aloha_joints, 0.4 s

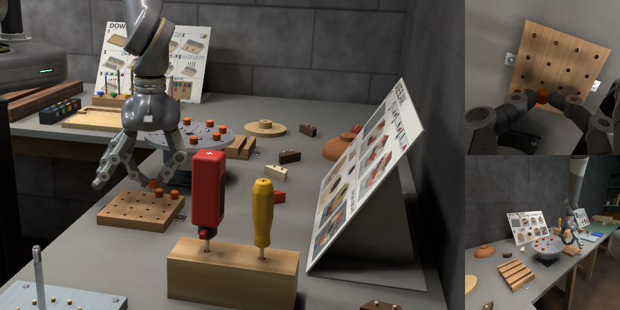R joints -47 42 -42 121 39 42 99, 505 89 76, 0 0 -100, -77 -64 0, 12, tips 0 -19 176, 30 104 173, 0 17 177, -30 107 170. Torso joints 785. Camera 1241 -630 478, -57 76 -33, 80 61 3
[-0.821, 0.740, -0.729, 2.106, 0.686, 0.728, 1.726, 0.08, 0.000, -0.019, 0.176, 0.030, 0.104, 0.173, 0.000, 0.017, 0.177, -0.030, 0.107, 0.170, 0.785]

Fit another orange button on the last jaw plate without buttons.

[-1.067, 0.613, -0.892, 2.127, 0.472, 0.875, 1.927, 0.00, 0.000, -0.009, 0.172, 0.030, 0.109, 0.169, 0.000, 0.004, 0.172, -0.030, 0.097, 0.176, 0.785]
